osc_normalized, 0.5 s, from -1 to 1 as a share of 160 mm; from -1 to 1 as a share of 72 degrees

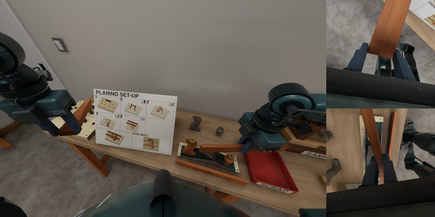R 313 -282 194, 0 0 -100, -100 0 0, 11. L 310 282 293, 0 0 -100, 16 -99 0, 48. Base. Head 0 41. Camera 113 0 549, 75 0 -66, 0 -100 0

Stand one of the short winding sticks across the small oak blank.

[0.000, 0.000, 0.000, 0.000, 0.000, 0.000, 0.99, 0.000, 0.000, 0.000, 0.000, 0.000, 0.000, 0.30, 0.036, 0.231, -0.014, 0.000, 0.000]
